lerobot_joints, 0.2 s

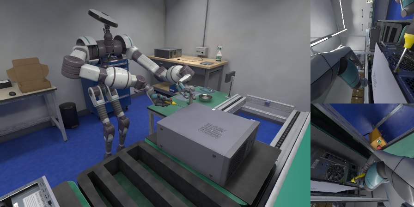R joints 108 38 -110 110 17 -45 -73, 816 -31 1010, 98 22 4, -3 32 -95, 7, tips 22 38 153, 25 75 155, 9 56 78. L joints 79 13 -37 64 -96 40 81, 1011 -60 1109, 83 -30 -48, 15 93 -32, 24, tips 21 -27 153, 22 -89 155, 9 -54 93. Torso joints 495. Base. Camera 1519 -888 1496, -63 66 -41, 72 69 -1
{"right_j1.pos": 108.4, "right_j2.pos": 38.3, "right_j3.pos": -110.0, "right_j4.pos": 109.9, "right_j5.pos": 17.5, "right_j6.pos": -44.6, "right_j7.pos": -72.7, "right_grip.pos": 6, "right_thumb_x.pos": 21.8, "right_thumb_y.pos": 37.8, "right_thumb_z.pos": 152.7, "right_index_x.pos": 24.8, "right_index_y.pos": 74.9, "right_index_z.pos": 154.6, "right_middle_x.pos": 9.1, "right_middle_y.pos": 56.3, "right_middle_z.pos": 78.2, "left_j1.pos": 79.1, "left_j2.pos": 12.7, "left_j3.pos": -37.0, "left_j4.pos": 64.5, "left_j5.pos": -95.9, "left_j6.pos": 40.0, "left_j7.pos": 81.4, "left_grip.pos": 20, "left_thumb_x.pos": 21.4, "left_thumb_y.pos": -27.3, "left_thumb_z.pos": 153.3, "left_index_x.pos": 22.0, "left_index_y.pos": -88.8, "left_index_z.pos": 154.7, "left_middle_x.pos": 8.7, "left_middle_y.pos": -54.4, "left_middle_z.pos": 92.9, "t1.pos": 494.7, "forward.pos": 0.0, "left.pos": 0.0, "turn_left.pos": 0.0}

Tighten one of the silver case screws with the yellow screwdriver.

{"right_j1.pos": 100.2, "right_j2.pos": 42.8, "right_j3.pos": -103.7, "right_j4.pos": 108.7, "right_j5.pos": -1.1, "right_j6.pos": -32.0, "right_j7.pos": -51.2, "right_grip.pos": 0, "right_thumb_x.pos": 25.3, "right_thumb_y.pos": 59.7, "right_thumb_z.pos": 145.8, "right_index_x.pos": 27.8, "right_index_y.pos": 53.8, "right_index_z.pos": 146.7, "right_middle_x.pos": 9.1, "right_middle_y.pos": 56.1, "right_middle_z.pos": 78.8, "left_j1.pos": 79.0, "left_j2.pos": 12.6, "left_j3.pos": -36.9, "left_j4.pos": 64.0, "left_j5.pos": -95.6, "left_j6.pos": 40.0, "left_j7.pos": 81.0, "left_grip.pos": 20, "left_thumb_x.pos": 21.5, "left_thumb_y.pos": -27.6, "left_thumb_z.pos": 153.4, "left_index_x.pos": 21.8, "left_index_y.pos": -88.7, "left_index_z.pos": 154.7, "left_middle_x.pos": 8.6, "left_middle_y.pos": -54.0, "left_middle_z.pos": 92.7, "t1.pos": 495.4, "forward.pos": 0.0, "left.pos": 0.1, "turn_left.pos": 0.0}
